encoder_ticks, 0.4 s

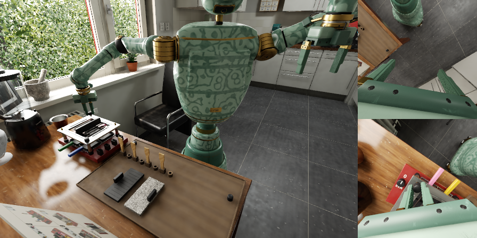R joints 93 139 -117 88 114 -73 -42, -32 -685 129, 0 1 -100, -16 99 1, 20. L joints 141 49 -111 110 159 -115 95, 404 232 454, 0 0 -100, 0 100 0, 110. Torso joints 355. Base. Camera 925 -272 595, -87 9 -49, 11 99 0
3109,3632,720,3044,3349,1219,1567,20,3655,2604,781,3299,3861,744,3124,110,355,0,0,2048

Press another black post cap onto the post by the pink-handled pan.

3123,3623,696,3034,3332,1235,1566,0,3655,2603,781,3299,3861,744,3124,110,355,0,0,2048
